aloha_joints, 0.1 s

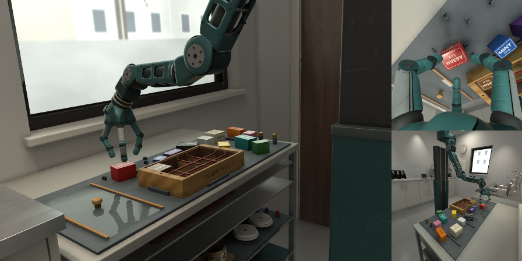R joints 0 26 60 18 -51 151, 585 24 88, -1 0 -100, -93 -36 1, 64, tips 0 -41 152, 35 20 152, -35 20 152. Torso joints 827. Base. Camera -240 656 381, 63 -75 -22, -77 -63 -6
[0.006, 0.456, 1.054, 0.316, -0.882, 2.643, 0.43, 0.000, -0.041, 0.152, 0.035, 0.020, 0.152, -0.035, 0.020, 0.152, 0.827, 0.000, 0.000, 0.000]

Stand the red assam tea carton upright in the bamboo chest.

[-0.004, 0.471, 1.025, 0.283, -0.849, 2.692, 0.44, 0.000, -0.041, 0.152, 0.035, 0.021, 0.152, -0.035, 0.020, 0.152, 0.827, 0.000, 0.000, 0.000]
